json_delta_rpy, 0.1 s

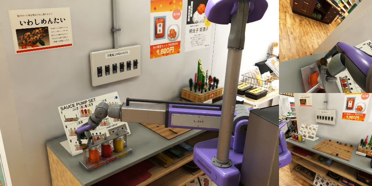R 436 689 142, -1 0 -100, 57 82 -1, 5, tips 12 30 121, 17 66 123, 7 34 82, -8 30 74, -17 31 65. Base. Camera -859 898 925, 86 -35 -36, -38 -92 0

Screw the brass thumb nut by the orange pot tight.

{"arm": {"position": {"x": -0.5, "y": -0.5, "z": 0.2}, "rotation": {"roll": -0.2, "pitch": 0.2, "yaw": -10.6}, "grip": 0.00, "middle": {"middle_x": 0.0, "middle_y": 0.3, "middle_z": -1.1}, "ring": {"ring_x": 0.1, "ring_y": -0.4, "ring_z": -1.6}}}
